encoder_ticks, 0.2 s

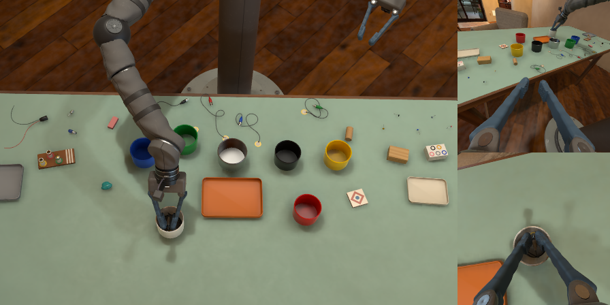R joints 83 58 -106 66 84 -53 -116, 684 -585 848, 46 -24 -86, -47 -88 0, 8. L joints -17 84 -12 127 142 -22 106, 424 228 943, 45 -79 -42, -88 -47 -5, 23. Camera 1294 -753 2422, -41 24 -88, 45 89 3
2990,2704,846,2797,3006,1447,727,8,1858,3005,1915,3493,3660,1793,3259,23

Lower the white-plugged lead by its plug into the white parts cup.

2990,2705,846,2797,3006,1447,727,23,1857,3005,1916,3493,3660,1794,3259,23
